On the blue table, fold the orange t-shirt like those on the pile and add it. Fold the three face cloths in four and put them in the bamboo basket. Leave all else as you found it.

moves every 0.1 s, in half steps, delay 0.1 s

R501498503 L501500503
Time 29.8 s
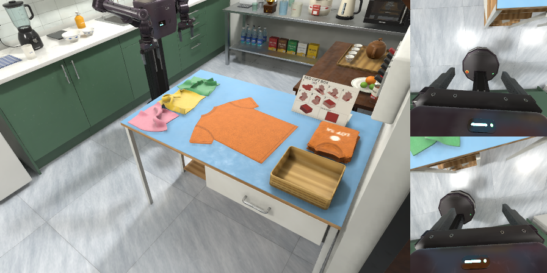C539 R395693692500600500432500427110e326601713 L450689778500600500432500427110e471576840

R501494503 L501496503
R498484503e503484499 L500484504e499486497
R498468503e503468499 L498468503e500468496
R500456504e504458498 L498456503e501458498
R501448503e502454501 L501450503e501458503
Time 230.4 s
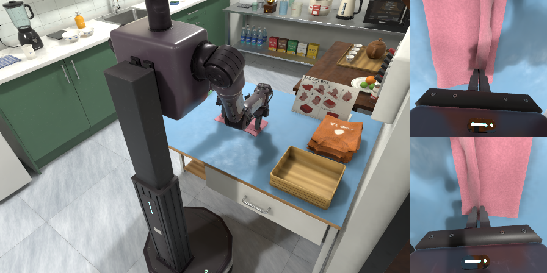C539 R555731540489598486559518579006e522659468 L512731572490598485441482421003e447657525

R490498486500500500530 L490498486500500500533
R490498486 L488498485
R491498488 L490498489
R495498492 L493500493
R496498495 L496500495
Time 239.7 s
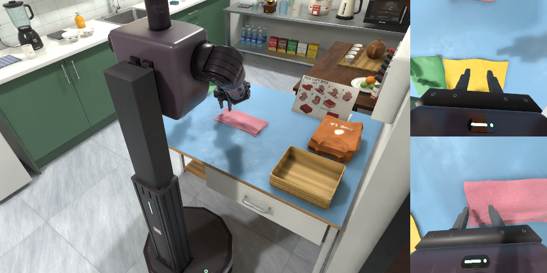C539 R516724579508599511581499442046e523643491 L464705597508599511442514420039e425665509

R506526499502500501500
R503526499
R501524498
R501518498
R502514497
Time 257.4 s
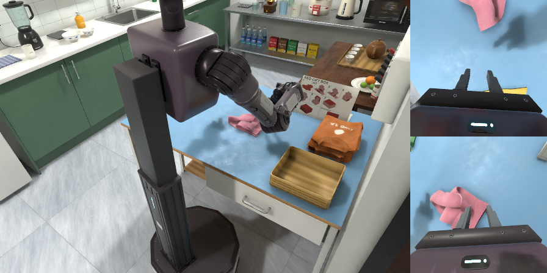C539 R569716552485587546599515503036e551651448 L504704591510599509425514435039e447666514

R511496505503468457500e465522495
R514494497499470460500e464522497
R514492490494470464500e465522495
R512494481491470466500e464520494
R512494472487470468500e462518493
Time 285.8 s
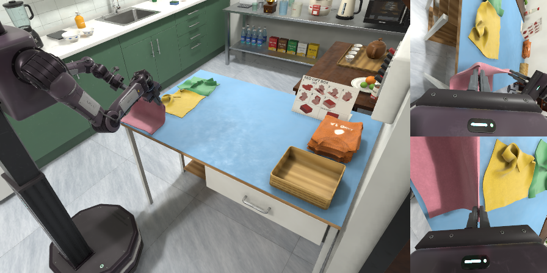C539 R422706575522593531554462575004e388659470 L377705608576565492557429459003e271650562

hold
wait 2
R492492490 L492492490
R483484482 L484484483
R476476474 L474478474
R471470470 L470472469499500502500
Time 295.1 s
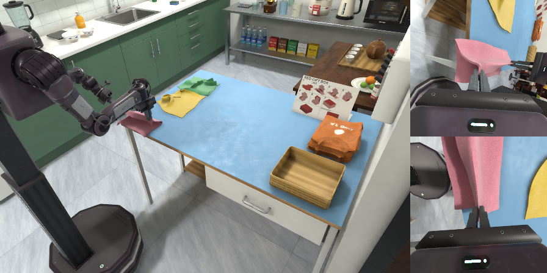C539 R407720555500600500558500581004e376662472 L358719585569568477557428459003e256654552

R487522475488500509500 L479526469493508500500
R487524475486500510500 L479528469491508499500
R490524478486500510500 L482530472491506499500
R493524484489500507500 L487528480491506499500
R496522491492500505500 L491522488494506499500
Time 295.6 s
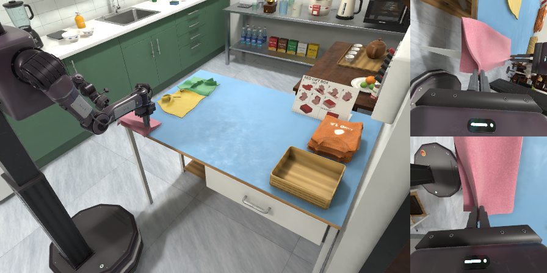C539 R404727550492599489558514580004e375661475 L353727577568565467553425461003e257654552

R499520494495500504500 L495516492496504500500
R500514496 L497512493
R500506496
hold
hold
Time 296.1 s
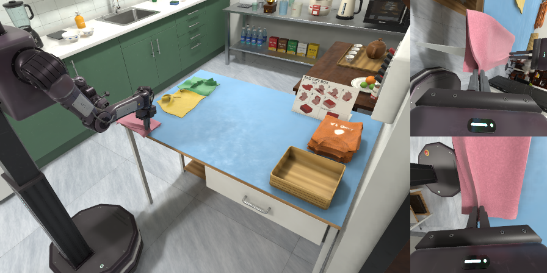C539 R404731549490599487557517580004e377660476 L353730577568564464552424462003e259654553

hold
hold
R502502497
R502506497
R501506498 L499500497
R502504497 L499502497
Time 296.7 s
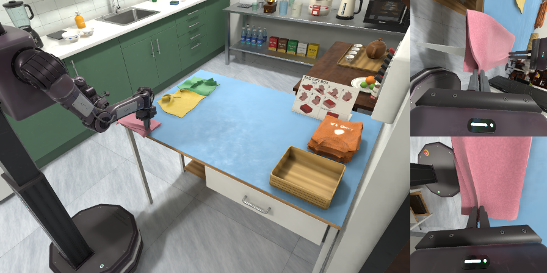C539 R404732550490599487557517580004e377660476 L353731577568564464552424462003e259654553

R504502493 L503502495
R507500488 L507500493
R511500486 L511500490
R512502484 L511500486
R511500486 L510498487
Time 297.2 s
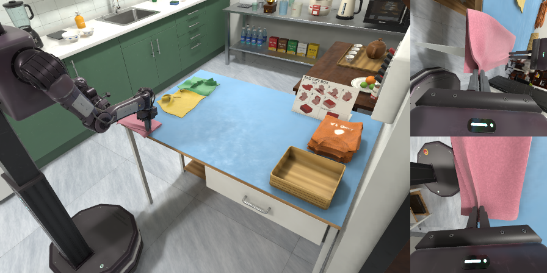C539 R406732548490599487557517580004e377660475 L355731575568564464552424462003e260655552

R509500489 L508498491
hold
hold
R500500496
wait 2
R500496496498500499510 L499496497500502500510
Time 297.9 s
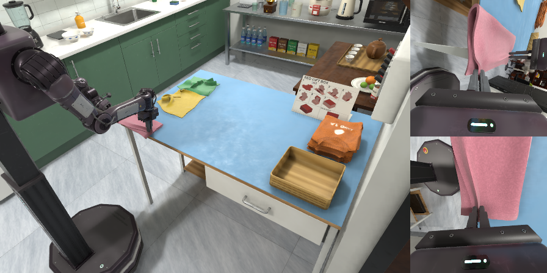C539 R407732547490599487557517580004e378660474 L356731574568564464552424462003e261655552

R500492496498500499525 L499494497500502500519
R497492493 L502492497500500500500
R493494489500500500532 L503490495
R489496484 L504490493
R487496483 L504492493
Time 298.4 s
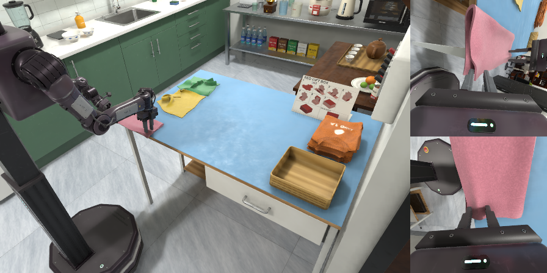C539 R406731545490599486558517580036e376662472 L357729573568564464552424462022e260655551

R490496486 L498492499
R494496491 L491492504
R497488493 L479490511
R499480494 L473488514500500500503
R499476494504500498500 L477490511501500498500
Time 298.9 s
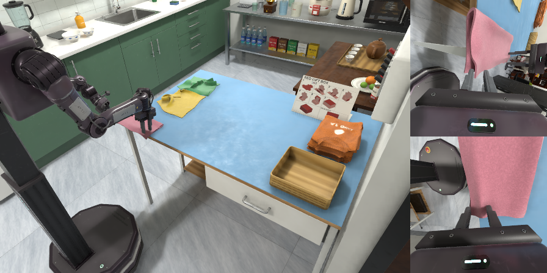C539 R405729543490599486558517580036e374662470 L354728575567564464552424462022e258655552

R502472497509500494505 L486492508500498496506
R506464494514500490500 L487492506500496496500
R511456490517502487510 L483490508500496496512
R514450485520502487500 L482490510500494496500
R518448483521500485500 L484490511501494494504
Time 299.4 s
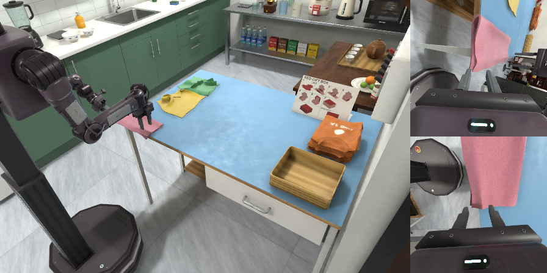C539 R407718541500600500559500581046e368665461 L348725579571562467550422463034e253654551

R518448478521500485500 L486492508501496494500
R519448469521500485500 L489494507500496496504
R521448459524500484500 L490494505500496496500
R521450447522500483500 L490494505500496496504
R518450436521502485500 L490494505500496496500
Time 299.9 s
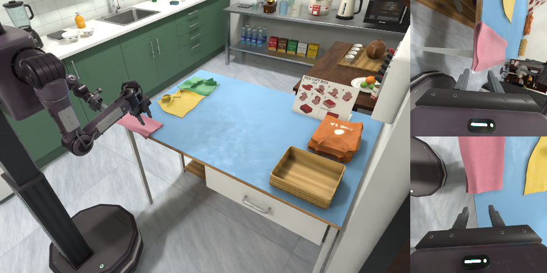C539 R412703532516597521557474578046e363666444 L345724581575558470548420465046e250653550

R516452428521502485500 L491494504500496496503
R515460430518500485500 L494496501500496496500
R515468438515500488500e458480439 L497498501
R512476454511500493500e458484462 L500498500501498498500
R507484469508500495500e471488478
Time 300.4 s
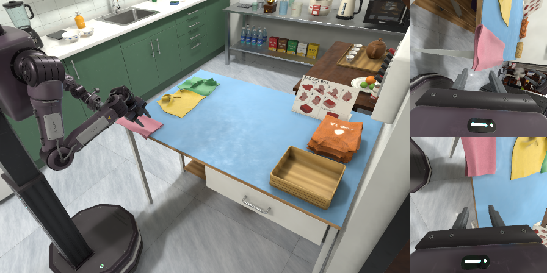C539 R415694516526590535554456572046e355663427 L343723582578556472546418466049e248653549

R503492483e490494486
Re498500496
L499498497
hold
hold
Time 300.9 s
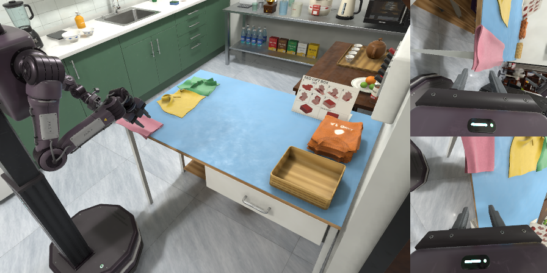C539 R416692513528589537553454571046e350661424 L343723582578556472546418466049e248653548

hold
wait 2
R501504498e505506496 Le496506502
R501512498e505514496 Le494512501
R499518497e502520501 L499496497e491518499
R499522497e499526502 Le489520498
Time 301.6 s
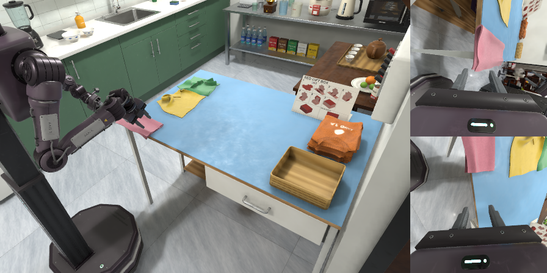C539 R416694513528589537553454571046e351663424 L343723582578556472546418466049e247655548

R499526497e499530502 Le488526500
R499530497e501536503 Le488530500
R499534497e502538501 Le488532500
R501538498e503538499 Le488532500
R501540498e506538494 Le489532503
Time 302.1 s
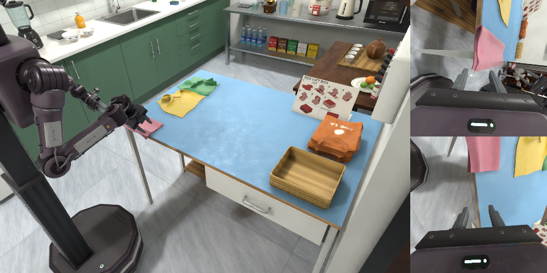C539 R416703513528589537553454571046e351673423 L343723582578556472546418466049e243663547

R499540497e507538493 Le489532503
R499540497e506538494 Le490532501
R499540497e505538496 Le492532502
R501538498e504538498 Le493532503
R501534498e499538502 Le492532505
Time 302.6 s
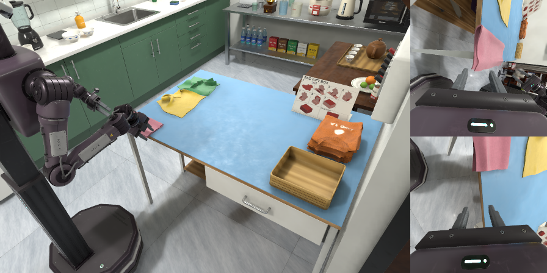C539 R416714513528589537553454571046e353682422 L343723582578556472547418466049e240671548

R500530500e496540507 L501498498e492532505
R499526497e489542514 Le494532506
R499520497e490534513 L499500497e495526504
R499516497e497522505 Le498518503
R501510498e503514499
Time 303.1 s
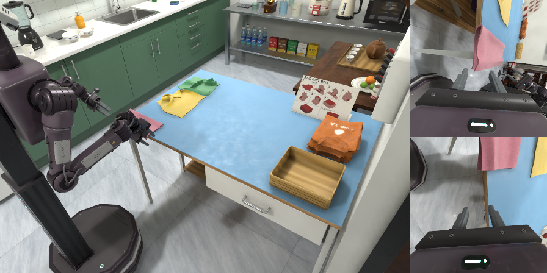C539 R416722513528589537553454571046e350691424 L343723582578556472546418466049e238678548

Re502508501
hold
R499500497
hold
hold
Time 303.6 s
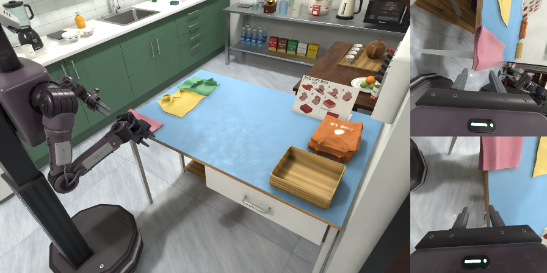C539 R416723513528589537553454571046e350692425 L343723582578556472546418466049e238679548

hold
hold
L499500502 B500498500
L498500503 B499497500
L495498504 B498496500
L494498506 B498495500
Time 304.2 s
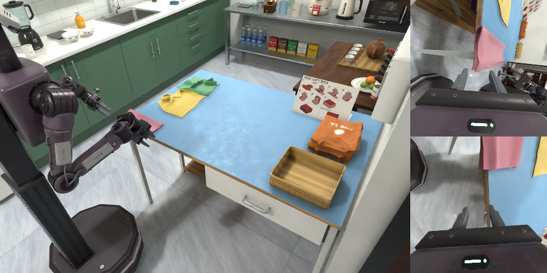C539 R417723512528589537553454571046e351692424 L343723583578556472546418466049e239679548

L493498507 B498493500
L492498509 B498492500
L491498511 B498492501
L489500514 B497491501
L488500516 B497490500
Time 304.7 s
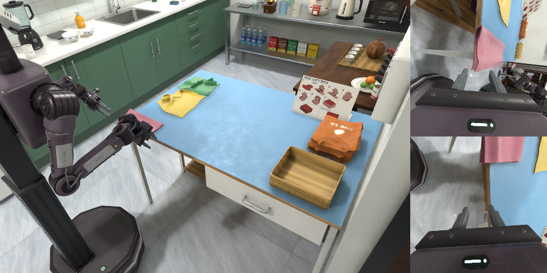C539 R419723509527589537553454571046e353692421 L343723583578556472546418466049e241678546

L486498515 B496489500
L487498518 B496488500
L486498519 B496487501
L483498520 B496486501
L485498521 B496486500
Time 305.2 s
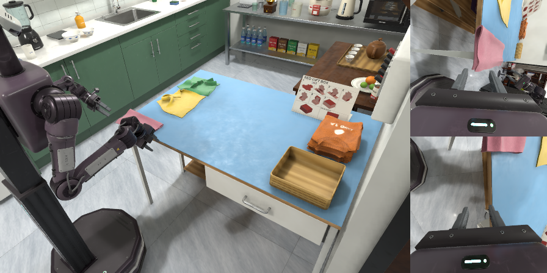C539 R423723504527589537553454571046e357692416 L343723583578556472546418466049e245676544

L484498523 B495485500
L482500522 B495485501
L482498522 B495485501
L481498523 B495484500
L481500526 B495484500
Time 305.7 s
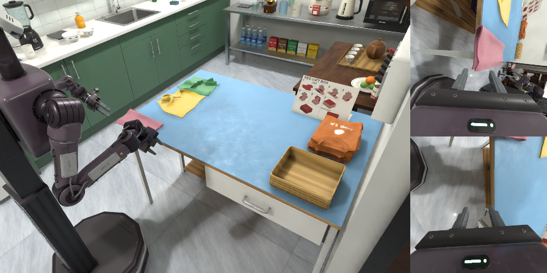C539 R429723496527589537553454571046e363692408 L343723583578556473546418466049e251673540

L483498524 B495484501
L484498523500502500500 B495484501
L481498523 B495484500
L481498523 B495484500
L482498522 B496485501
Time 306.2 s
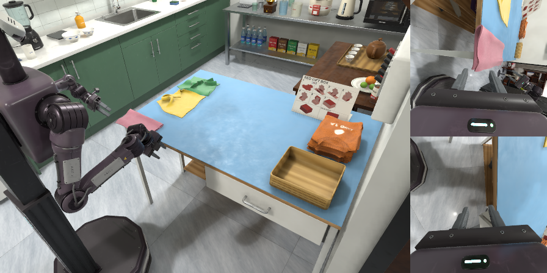C539 R434723489527589537553454572046e368692400 L343723582578555472546418466049e258669537

L484498523 B496485501
L484498523 B495485500
L485498521 B495486500
L485498517 B496487501
L484498518 B496487501
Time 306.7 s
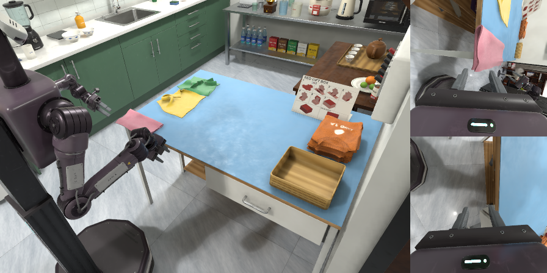C539 R439723482527589537552454572046e373692394 L343723582578556472546418466049e265666535

L486498519 B496488500
L488498516 B497489500
L489498514 B497490500
L490498513 B497491501
L491498511 B497492500
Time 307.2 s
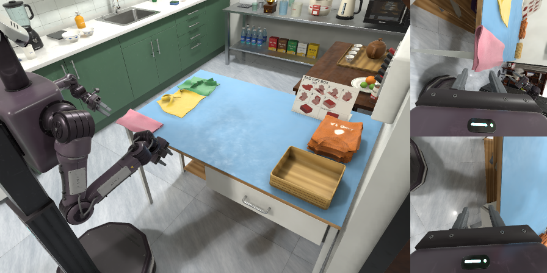C539 R443723478527589537552454572046e377692389 L344723583578556472546418466049e271662534

L492498509 B498493500
L494496506 B498494500
L495498504 B499495501
L496498502 B499496500
L496498502 B499497500
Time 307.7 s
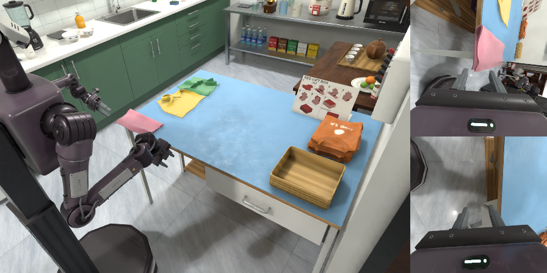C539 R445723475527589537552454572046e379692386 L344723582578556472546418466049e275660534

hold
hold
hold
L500500500499494497500
L502502501501488494500
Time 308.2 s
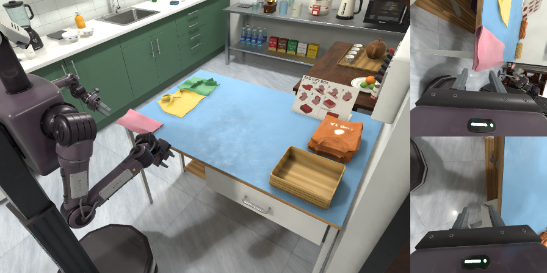C539 R445723475527589537552454572046e379692386 L343724583579555474546418467049e274660533

L501502503501482491500e465510473
L501504506500478488500
L503504507501476487500e461516460
L505506508501472487500
L505504508501472487500
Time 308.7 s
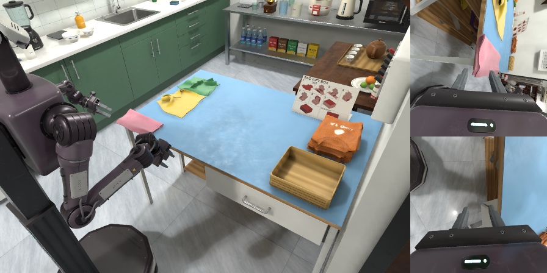C539 R445723475527589537552454572046e379692386 L344725585588546492543413476049e264664523

L506506506502472485500
L505506508502472485500
L505506508500470486500
L506506506501470484500
L506506506502472485500
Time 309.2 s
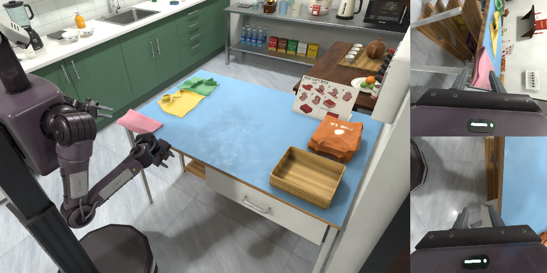C539 R445723475527589537552454572046e379692386 L345727588593533517536408487049e261675508

L507506507501472487500
L507506507501472487500
L509506505502472485500
L509506505502472485500
L509506505500472486500
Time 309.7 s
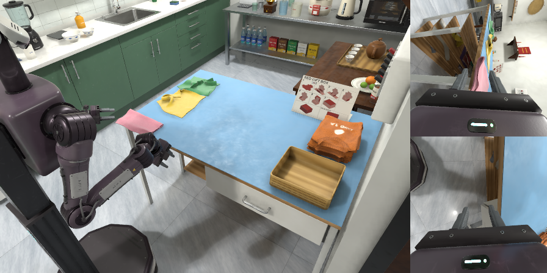C539 R445723475527589537552454572046e380692386 L347730590589521541525403494049e266685494

L509504508500470486500
L509506508501470487500
L511508505501472487500
L512508503501472487500
L515508502502472485500
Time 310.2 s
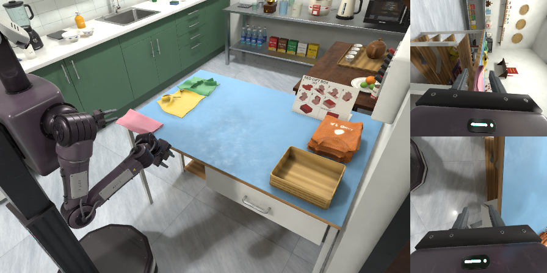C539 R445723475527589537552454572046e380692386 L350732592576510564513401499049e277692481

L518506502502472485500
L519506500501472487500
L522502495500476488500
L525500490499480490500
L529498480501488494500e528504477
